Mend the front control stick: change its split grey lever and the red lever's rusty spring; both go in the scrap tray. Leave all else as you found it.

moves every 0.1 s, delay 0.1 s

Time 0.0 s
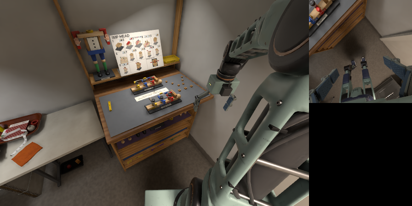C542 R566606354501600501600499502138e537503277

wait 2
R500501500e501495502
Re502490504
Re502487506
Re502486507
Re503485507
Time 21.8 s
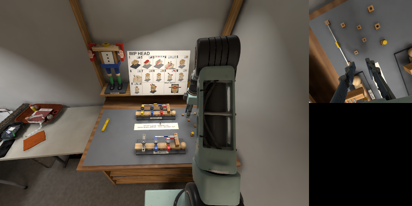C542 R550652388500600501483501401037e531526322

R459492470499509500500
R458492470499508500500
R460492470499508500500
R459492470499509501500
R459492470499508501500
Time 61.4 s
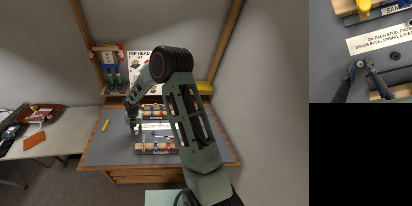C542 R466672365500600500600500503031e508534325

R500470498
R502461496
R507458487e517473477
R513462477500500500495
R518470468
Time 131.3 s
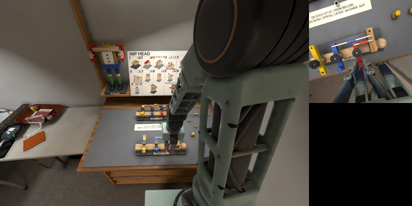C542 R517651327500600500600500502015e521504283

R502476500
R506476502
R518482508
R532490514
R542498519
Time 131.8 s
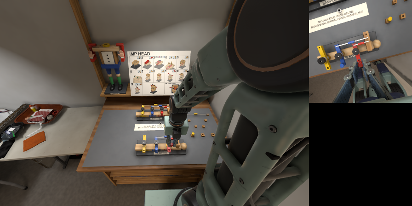C542 R522640330500600500600500502015e526502275

R546503521
R548506521
R548508521
R548509521e506511531
R549509521e508512532
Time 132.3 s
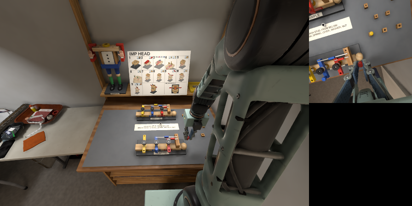C542 R548643341499600499600501502015e529506290

R547510521
R548511521
R547512521
R547513521
R546514520501499500500
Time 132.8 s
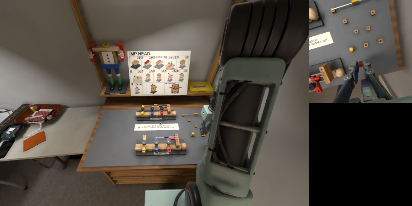C542 R575649352500600499600500502015e539515307

R546517520
R540520517
R532522514
R519521508
R507518504
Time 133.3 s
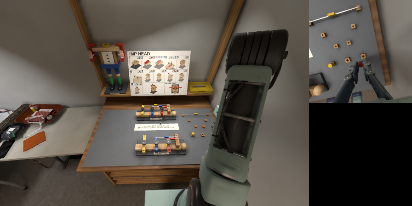C542 R596659361499600499600501503015e553527319

R500510501
R499503500
hold
hold
R500503500
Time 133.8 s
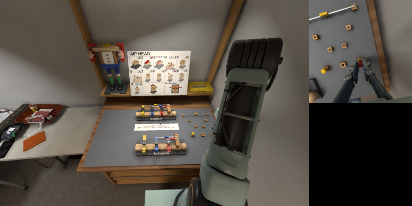C542 R597663361500600500600500503015e553529320

R499507501
R500509501
R500509500
R500508499
R500506500
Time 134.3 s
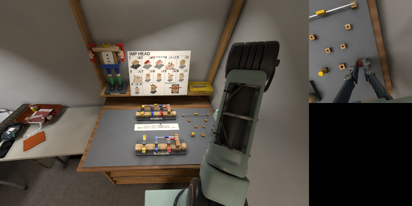C542 R597667362500600500600500503015e555531322

R500503500
hold
hold
hold
R500500500500500500513
hold
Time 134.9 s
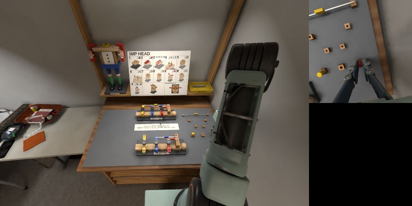C542 R597668362500600500600500503015e555532322

hold
hold
R500496500
R500488500
R497482500
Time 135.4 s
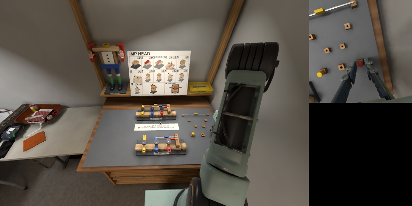C542 R597667361500600500600500503028e554530321

R492481500
R481484499
R467489499
R456493499e471488494
R452497498
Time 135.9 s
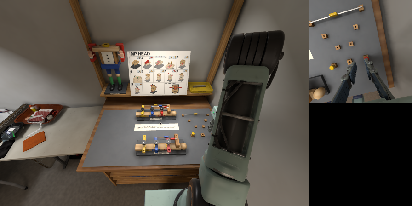C542 R586658361500600500600500503028e544523316

R453502498
R457505498
R465508499
R477510499
R489509500
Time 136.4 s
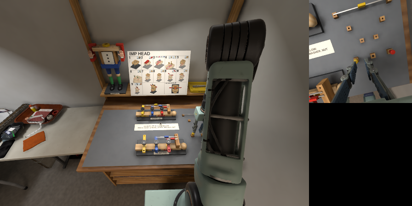C542 R563660361500600500600500503028e534521316

R497505500
R500501500500500500500
hold
hold
R500507501
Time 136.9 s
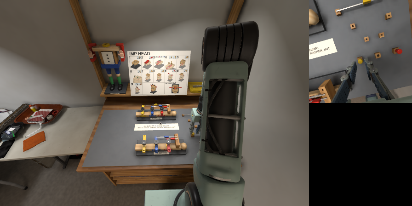C542 R562662360500600500600500503028e534521316

R499514501
R500514501
R500509501
R500505500
hold
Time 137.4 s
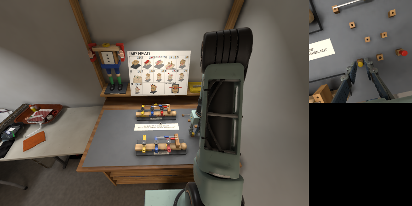C542 R561668361500600500600500503028e535525320

hold
R500500500500500500472
hold
hold
hold
hold
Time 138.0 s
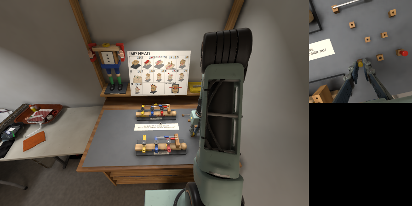C542 R561668361500600500600500503016e535525320

hold
R500498500
R500491500
R499482499
R495473497
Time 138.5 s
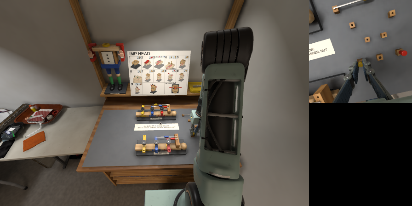C542 R561665361500600500600500503015e534522317

R489466495
R477466490
R465471485
R457477482
R456481480
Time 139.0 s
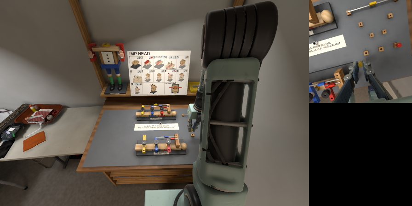C542 R549649356500600501600500503015e526511301

R455485480
R454487480
R454489480
R454490479
R453491479
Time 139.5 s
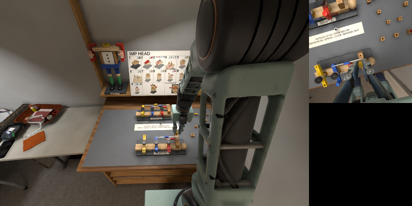C542 R524641345500600501600500503015e520505284

R454492480
R454494480
R453496480
R452499479499500500500
R454503479
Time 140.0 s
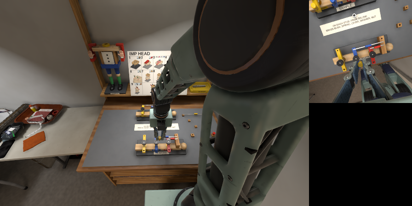C542 R498637333500600500600500503015e517503277

R461512483
R469520487e477506508
R483522494
R495519498
R501511500
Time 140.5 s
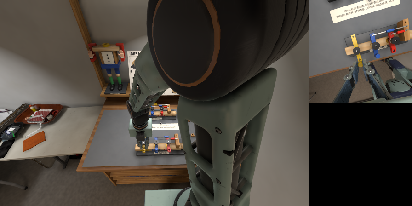C542 R482646326501600499600499503015e507506281

hold
hold
hold
R499501501
R499503502
R499504501
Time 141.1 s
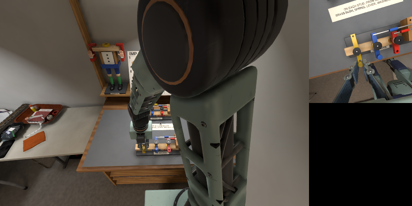C542 R481648327500600500600500503015e506507282

R500503500
R500504500
R500507500
R500507500
R500506500
